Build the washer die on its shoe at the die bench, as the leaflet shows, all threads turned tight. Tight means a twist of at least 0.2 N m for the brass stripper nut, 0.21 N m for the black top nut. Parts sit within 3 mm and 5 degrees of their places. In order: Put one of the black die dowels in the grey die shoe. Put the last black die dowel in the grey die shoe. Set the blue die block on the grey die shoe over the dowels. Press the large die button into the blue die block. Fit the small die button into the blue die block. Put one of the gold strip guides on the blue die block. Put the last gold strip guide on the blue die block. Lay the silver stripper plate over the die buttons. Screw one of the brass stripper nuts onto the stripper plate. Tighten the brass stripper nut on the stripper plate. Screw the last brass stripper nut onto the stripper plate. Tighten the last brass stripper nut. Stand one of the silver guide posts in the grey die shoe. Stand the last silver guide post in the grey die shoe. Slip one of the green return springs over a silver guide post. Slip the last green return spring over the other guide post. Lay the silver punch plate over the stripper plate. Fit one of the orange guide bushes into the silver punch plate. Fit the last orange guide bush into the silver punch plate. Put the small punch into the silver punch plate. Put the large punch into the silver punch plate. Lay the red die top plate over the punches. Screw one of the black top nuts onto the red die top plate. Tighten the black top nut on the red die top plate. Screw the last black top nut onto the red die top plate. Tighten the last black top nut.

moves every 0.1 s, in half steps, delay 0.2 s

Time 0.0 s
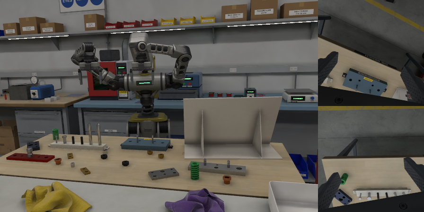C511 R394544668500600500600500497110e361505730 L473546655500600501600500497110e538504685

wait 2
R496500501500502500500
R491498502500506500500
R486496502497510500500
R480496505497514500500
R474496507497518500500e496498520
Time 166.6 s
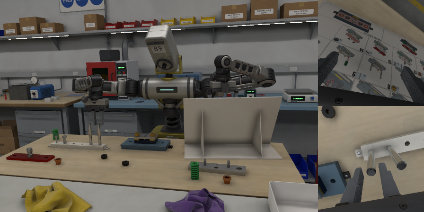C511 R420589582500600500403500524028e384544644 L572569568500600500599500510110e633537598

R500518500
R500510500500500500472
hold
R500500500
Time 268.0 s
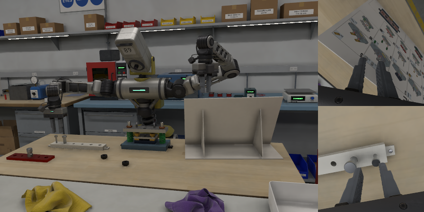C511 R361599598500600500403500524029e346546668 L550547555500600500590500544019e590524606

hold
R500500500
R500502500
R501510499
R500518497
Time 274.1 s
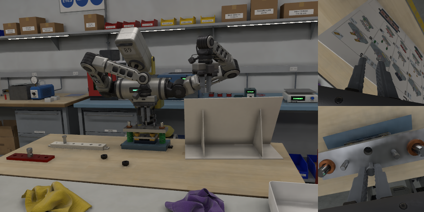C511 R480586588500600500403500525013e413510603 L550547555500600500590500544019e590524606

R500512500
R500510500
R500510500
R500512500
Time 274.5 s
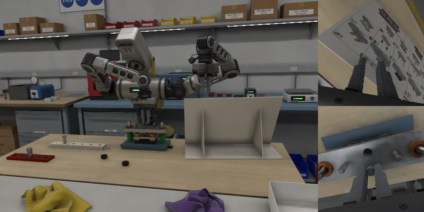C511 R480589588500600500403500525013e413511602 L550547555500600500590500544019e590524606

R500512500
R500510500
R500510500
R500510500
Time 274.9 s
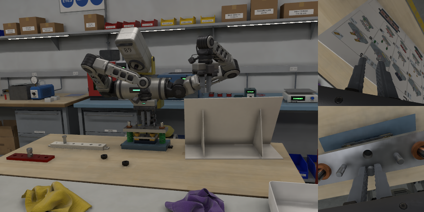C511 R480591588500600500403500525013e413511601 L550547555500600500590500544019e590524606

R500506500
hold
hold
R500500500
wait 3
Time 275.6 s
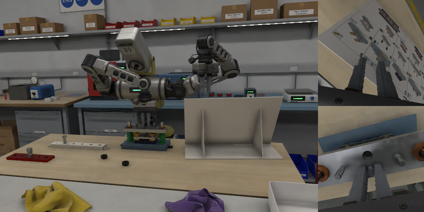C511 R480592588500600500403500525013e414512601 L550547555500600500590500544019e590524606

R500500500500500500510
hold
hold
hold
R500496500
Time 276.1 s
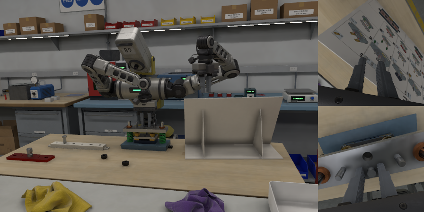C511 R480592588500600500403500525023e414512601 L550547555500600500590500544019e590524606

R500486500
R500472500
R500452500
R499444499
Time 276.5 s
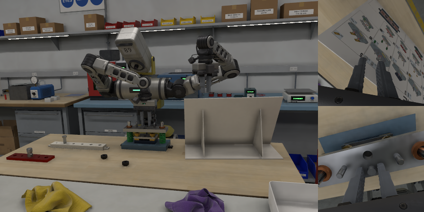C511 R480589588500600500403500525023e413511602 L550547555500600500590500544019e590524606

R494454500
R480472502
R449488501
R418496502500500500513
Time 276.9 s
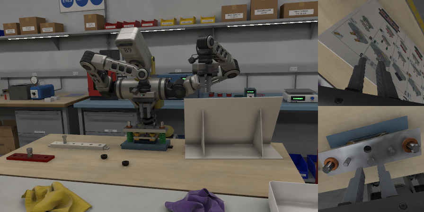C511 R478579588500600500403500525023e410507605 L550547555500600500590500544019e590524606

R392500504
R379502504
R375504506
R375510506
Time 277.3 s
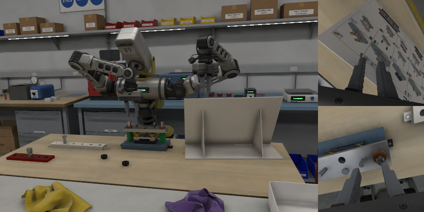C511 R456579589501600500403501525036e389508612 L550547555500600500590500544019e590524606

R375516506e402528565
R375524503e409536569
R375532503e415548573
R374540504e424554577
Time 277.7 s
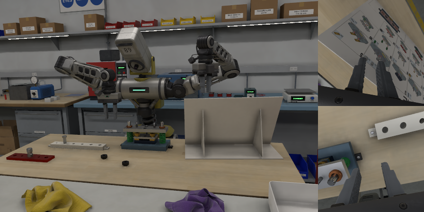C511 R428582591501600500403501525036e367515627 L550547555500600500590500544019e590524606

R374544504
R374544504
R374542504
R377538504
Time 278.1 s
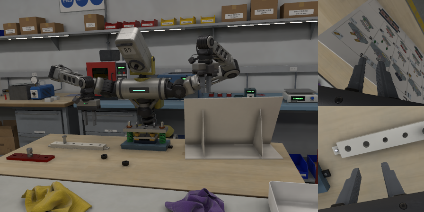C511 R401592592501600500403501525036e352528645 L550547555500600500590500544019e590524606

R382530502
R401522501e488528549
R433514501
R465506500
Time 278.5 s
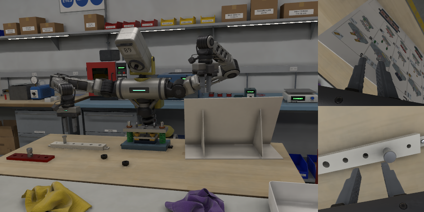C511 R376598594501600500403501525036e346539660 L550547555500600500590500544019e590524606

R486502499
hold
hold
R500508500
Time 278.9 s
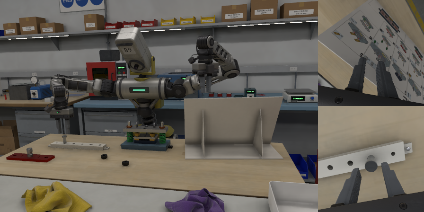C511 R372599594500600500403500525036e346540662 L550547555500600500590500544019e590524606

R500518500
R500522500
R500518500e499512499
R500512500e499512499
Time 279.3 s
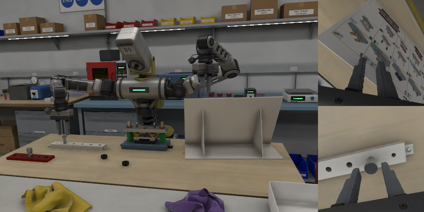C511 R372602594500600500403500525036e346540661 L550547555500600500590500544019e590524606

R500508500500500500463
hold
hold
hold
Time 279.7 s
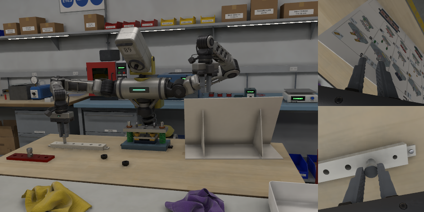C511 R372604594500600500403500525022e346542661 L550547555500600500590500544019e590524606

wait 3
R501488499
R501468499
R500438500
R503412500
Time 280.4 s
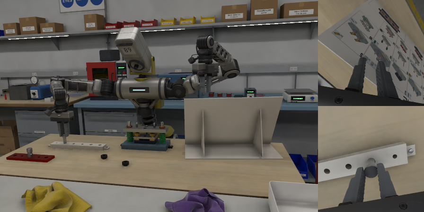C511 R372601594500600500403500525022e346541661 L550547555500600500590500544019e590524606

R520400498
R544398495e511456474
R575404491e519440458
R602414491e528432445
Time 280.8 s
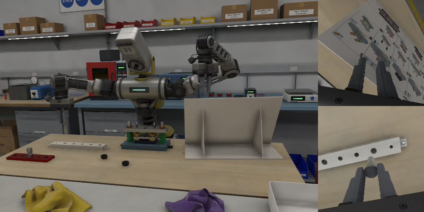C511 R376580594500600500403500525022e347535659 L550547555500600500590500544019e590524606

R618440490e537434434
R622470489e543440431
R622490486e550446430
R624498487e557452426
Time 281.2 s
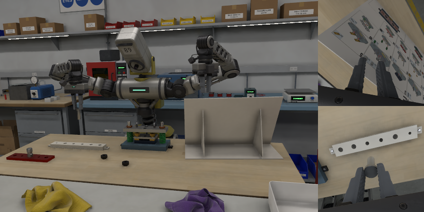C511 R401567591499600500403499524022e355521645 L550547555500600500590500544019e590524606

R624502487e566456427
R624502487
R624500487
R625500486
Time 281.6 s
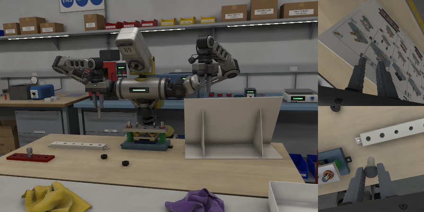C511 R428566588499600500403499525022e369510629 L550547555500600500590500544019e590524606

R624502484
R624502484
R622502486e608482455
R618502487
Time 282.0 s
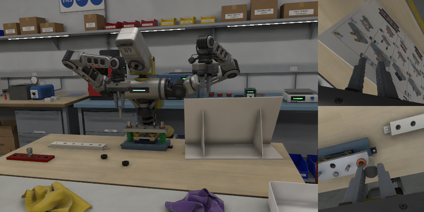C511 R455566584499600501403499525022e390505614 L550547555500600500590500544019e590524606

R598508489
R573518491
R539536492
R513552496
